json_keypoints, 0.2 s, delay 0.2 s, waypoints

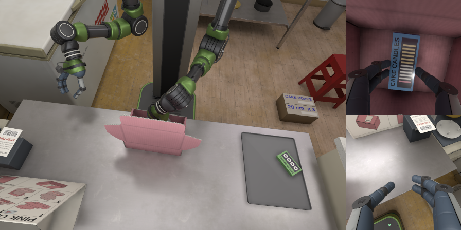R 438 -403 914, 52 -26 -81, -33 -94 8, 36, tips 0 -27 145, 12 26 147, -12 26 147. L 524 -20 821, 18 0 -98, -3 -100 0, 50, tips 0 32 145, 12 -34 147, -12 -35 146. Base. Camera 923 22 1624, -52 2 -85, -9 99 8
{"right": {"points": [375.4, -372.2, 1011.4, 447.4, -376.8, 911.5, 429.1, -429.0, 916.2], "thumb": [0.0, -26.8, 145.3], "index": [11.5, 26.0, 146.8], "middle": [-11.5, 25.7, 146.8]}, "left": {"points": [503.1, -19.4, 938.8, 523.1, -54.5, 820.5, 525.3, 15.1, 820.7], "thumb": [0.0, 32.3, 145.0], "index": [11.5, -34.1, 146.7], "middle": [-11.5, -34.8, 146.5]}, "base": [0.0, 0.0, 0.000]}

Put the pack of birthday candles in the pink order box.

{"right": {"points": [376.2, -371.6, 1011.7, 447.8, -375.9, 911.6, 429.8, -428.2, 916.3], "thumb": [0.0, -26.4, 146.0], "index": [11.5, 25.3, 146.7], "middle": [-11.5, 25.8, 146.7]}, "left": {"points": [502.6, -19.9, 939.7, 523.1, -47.8, 821.6, 524.2, 7.2, 821.5], "thumb": [0.0, 33.3, 145.0], "index": [11.5, -33.1, 146.7], "middle": [-11.5, -33.8, 146.5]}, "base": [0.3, 0.1, 0.000]}
